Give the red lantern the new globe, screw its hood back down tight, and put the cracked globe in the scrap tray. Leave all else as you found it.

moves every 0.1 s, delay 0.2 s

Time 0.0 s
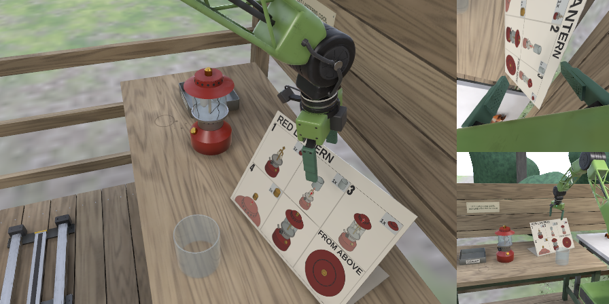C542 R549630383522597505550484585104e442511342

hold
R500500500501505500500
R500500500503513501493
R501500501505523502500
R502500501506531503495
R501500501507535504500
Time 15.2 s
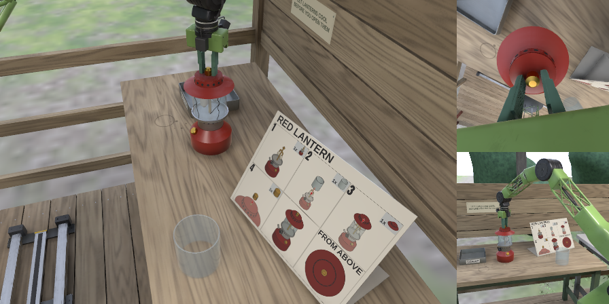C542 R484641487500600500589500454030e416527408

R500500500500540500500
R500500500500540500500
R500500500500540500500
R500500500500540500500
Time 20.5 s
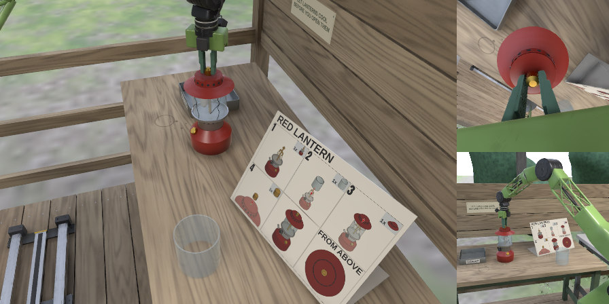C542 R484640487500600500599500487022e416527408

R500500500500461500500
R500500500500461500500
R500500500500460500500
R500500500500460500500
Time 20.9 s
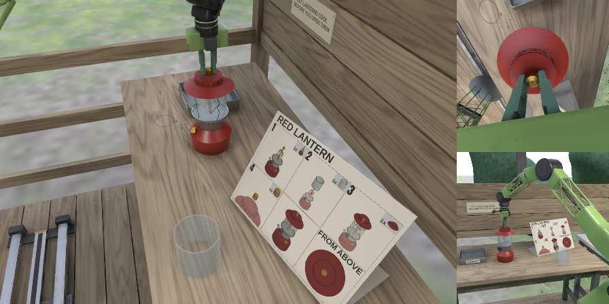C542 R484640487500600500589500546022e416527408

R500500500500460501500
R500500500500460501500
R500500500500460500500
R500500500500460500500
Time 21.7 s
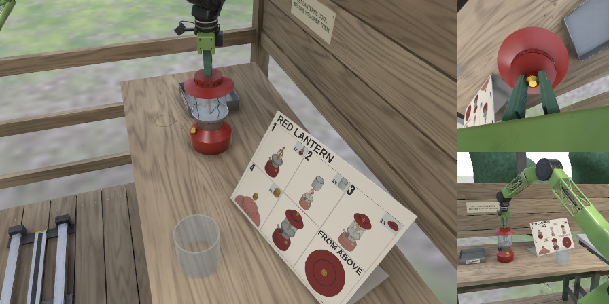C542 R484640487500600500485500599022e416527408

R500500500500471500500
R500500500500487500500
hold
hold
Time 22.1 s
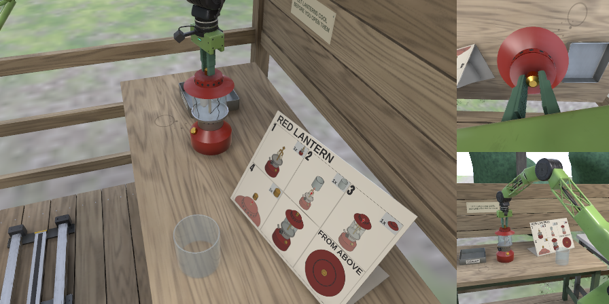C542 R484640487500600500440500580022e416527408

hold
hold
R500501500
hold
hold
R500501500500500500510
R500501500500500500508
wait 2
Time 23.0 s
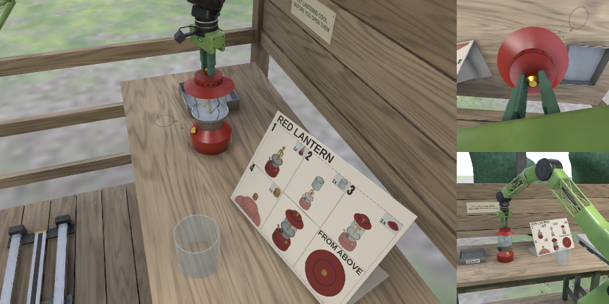C542 R484640487500600500439500579027e416527408

R500500500500504500500
R500500500500519500500
R500500500500533500500
R500500500500539500500
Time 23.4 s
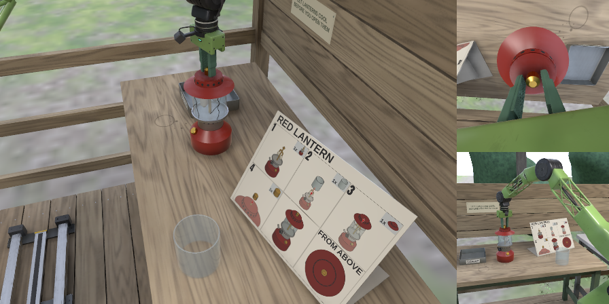C542 R484641487500600500441500581030e416527408

R500500500500540500500
R500500500500540500500
R500500500500540500500
R500500500500540500500
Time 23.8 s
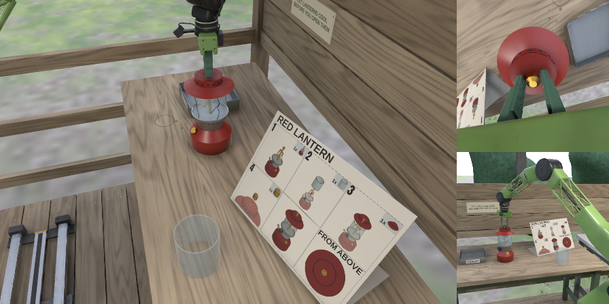C542 R484641487500600500501500600030e416527408

R500500500500540500500
R500500500500540500500
R500500500500540500500
R500500500500540500500
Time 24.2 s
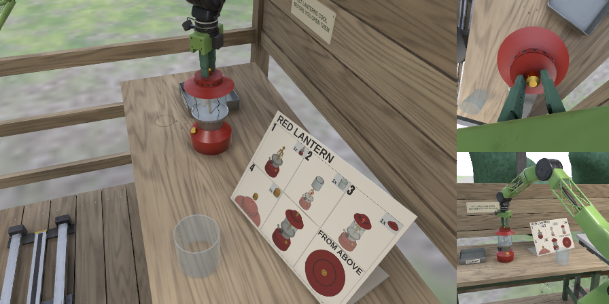C542 R484641487500600500553500585030e416527408

R500500500499540500500
R500500500499540500500
R500500500500540500500
R500500500500540500500
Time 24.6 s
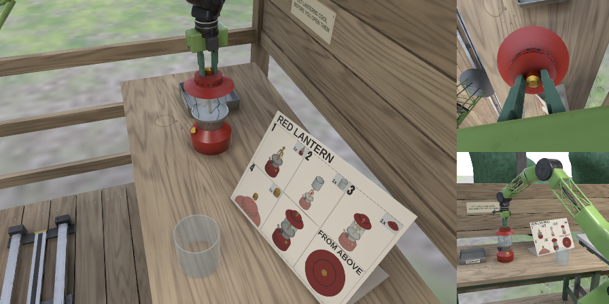C542 R484641487500600500595500531030e416527408

R500500500500540500500
R500501500500540500500
R500500500500540500500
R500500500500540500500
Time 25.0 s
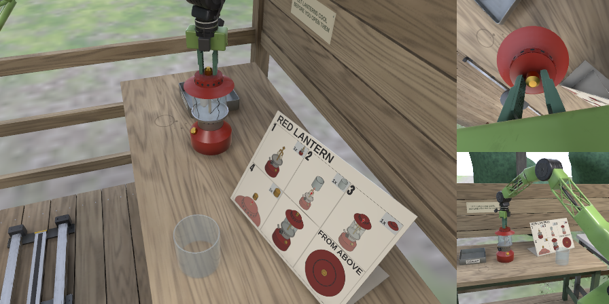C542 R484641487500600500595500470030e416527408

R500500500500540500500
R500499500500539500500
R500500500500539500500
R500500500500540500500
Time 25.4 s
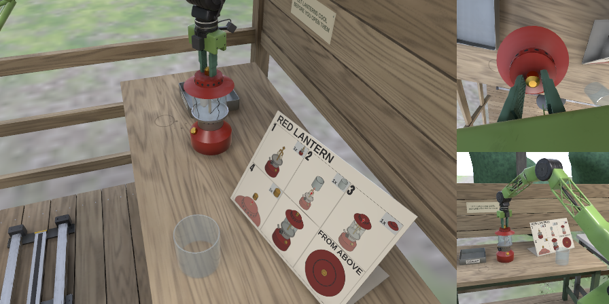C542 R484641487500600500560500420030e416527408

R500500500500540500500
R500500500500540500500
R500500500500540500500
R500500500500540500500
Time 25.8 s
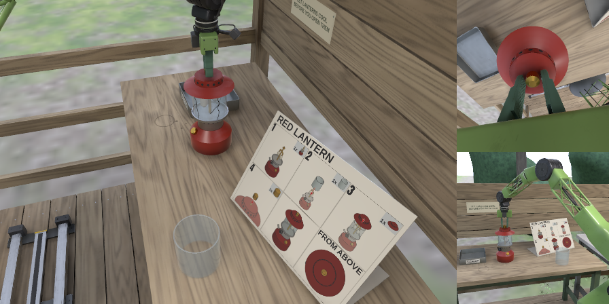C542 R484641487500600500503500400030e416527408

R500500500500540500500
R500500500500540500500
R500500500500540500500
R500500500500540500500
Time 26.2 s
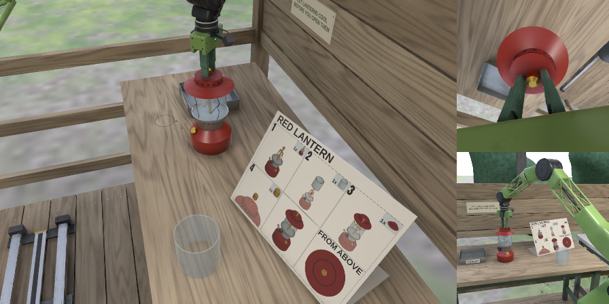C542 R484640487500600500444500417030e416527408

R500500500500540500500
R500500500500540500500
R500500500500540500500
R500500500500540500500
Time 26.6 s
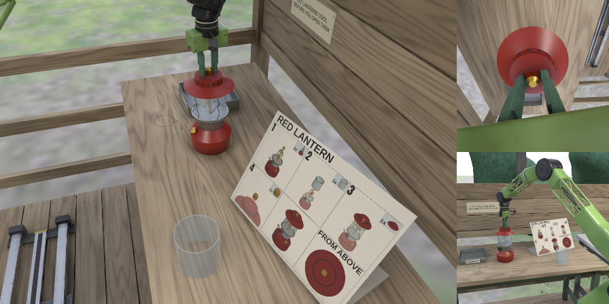C542 R484640487500600500406500465030e416527408

R500500500500540500500
R500500500499539500500
R500500500499533500500
R500501501500518500500
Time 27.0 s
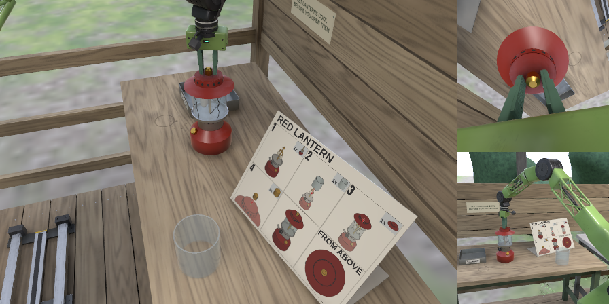C542 R484641487500600500402500519030e416527408

R500500500
hold
R500500500500500500470
hold
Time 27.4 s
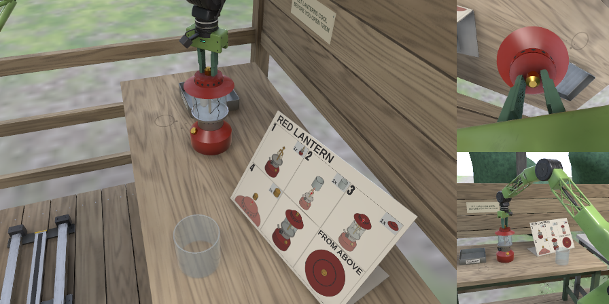C542 R484641487500600500412500548030e416527408

hold
hold
hold
hold
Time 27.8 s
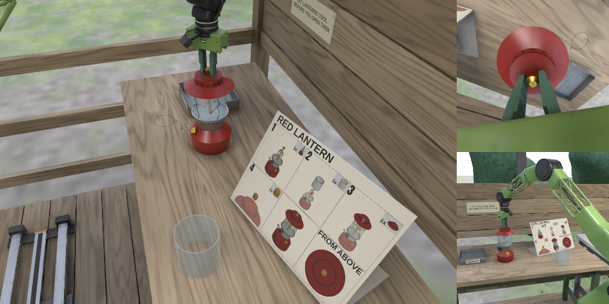C542 R484641487500600500412500548022e416527408

R500499500500493500500
R500499500500477500500
R500499500500465500500
R500499500500461500500
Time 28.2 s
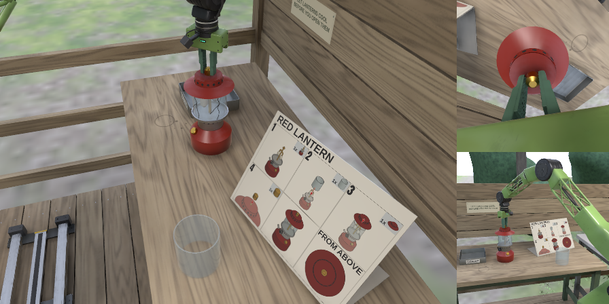C542 R484641487500600500406500533022e416527408

R500499500500460500500
R500499500500460500500
R500499500500460500500
R500499500500460500500
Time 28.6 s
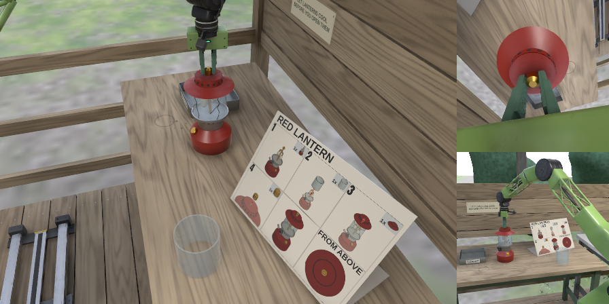C542 R484641487500600500404500473022e416527408

R500499500500460500500
R500499500501460500500
R500499500500460500500
R500499500500460500500
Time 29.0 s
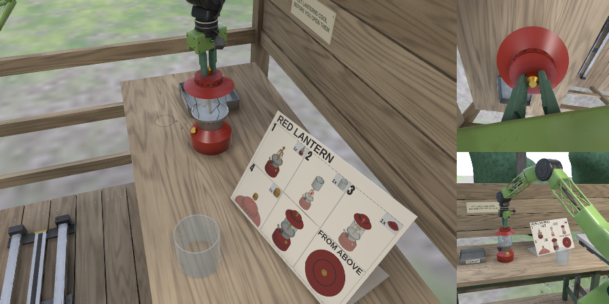C542 R484641487500600500437500422022e416527408

R500499500500460500500
R500499500500460500500
R500499500500460500500
R500499500500460500500
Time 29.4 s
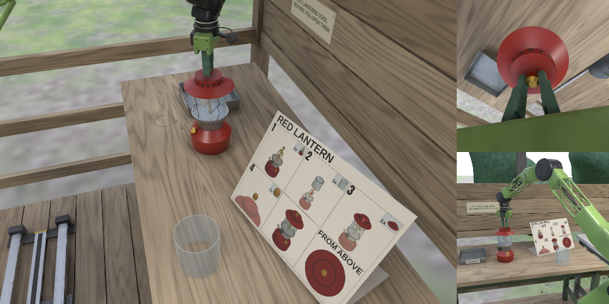C542 R484641487500600500494500400022e416527408

R500499500500460500500
R500499500500460500500
R500499500500460500500
R500499500500460500500
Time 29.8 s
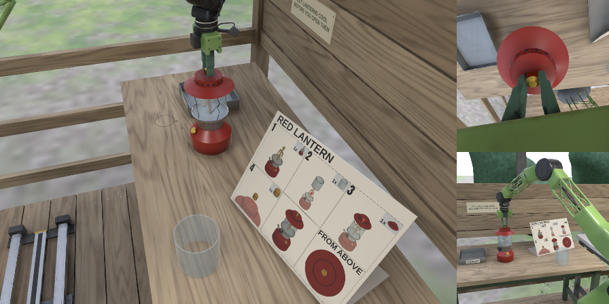C542 R484641487500600500554500416022e416527408

R500499500500460500500
R500499500500460500500
R500499500500460500500
R500499500500460500500
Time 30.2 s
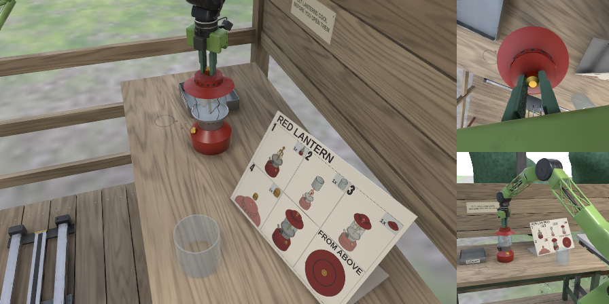C542 R484641487500600500589500455022e416527408

R500499500500460500500
R500499500500460500500
R500499500500460500500
R500499500500460500500
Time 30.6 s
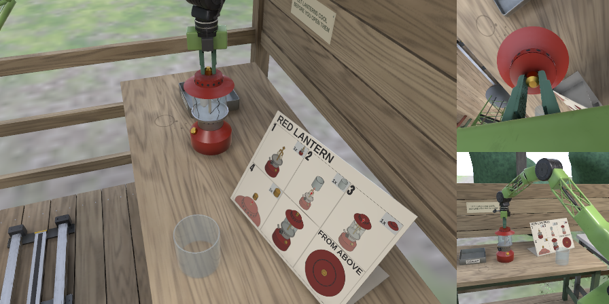C542 R484641487500600500597500523022e416527408

R500499500500460500500
R500499500500460500500
R500499500500460500500
R500499500500460500500
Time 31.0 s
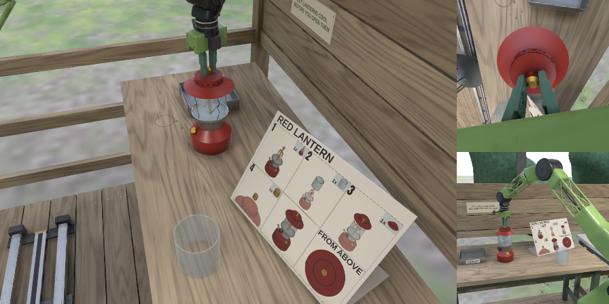C542 R484641487500600500566500576022e416527408

R500499500500460500500
R500499500500460500500
R500499500500460500500
R500499500500460500500
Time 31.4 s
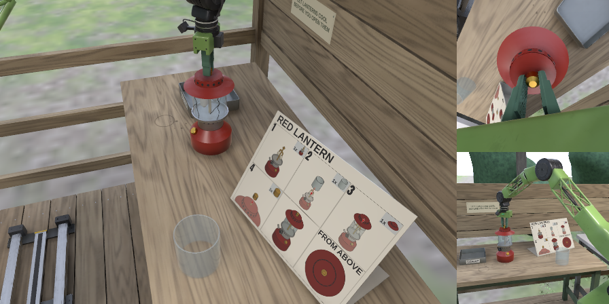C542 R484641487500600500509500600022e416527408

R500499500500460500500
R500499500500460500500
R500499500500470500500
R500500500500486500500
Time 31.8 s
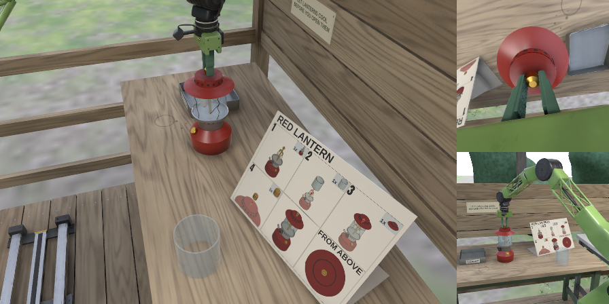C542 R484640487500600500450500586022e416527408

hold
hold
R500500500500500500510
R500500500500500500508
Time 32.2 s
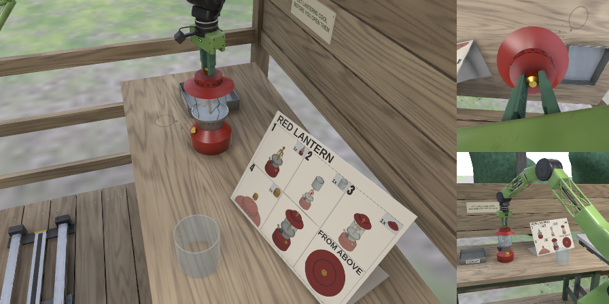C542 R484640487500600500439500580022e416527408

hold
hold
R500500500500503500500
R500500500500517500500
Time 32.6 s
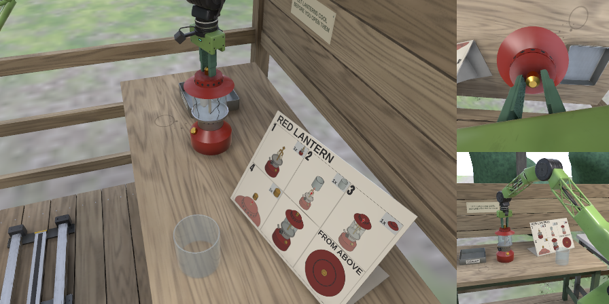C542 R484640487500600500439500579030e416527408

R500500500500532500500
R500500500500539500500
R500500500500540500500
R500500500500540500500
